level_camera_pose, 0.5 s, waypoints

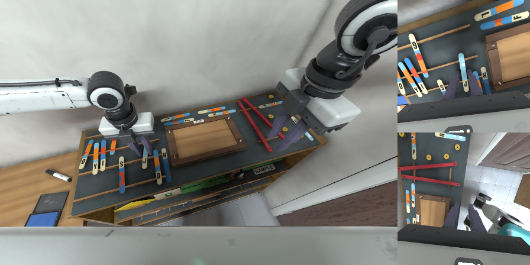R 206 326 210, 0 100 0, 28 0 -96, 30. L -188 458 250, 0 100 0, 99 0 14, 24. Base. Head 0 54. Camera 488, 0 81 58, 100 0 0
R551582302500600500528500404030 L453614312500600500599500514024 B500500500 E500500

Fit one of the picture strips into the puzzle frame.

L453614312500600500599500514000 E499500
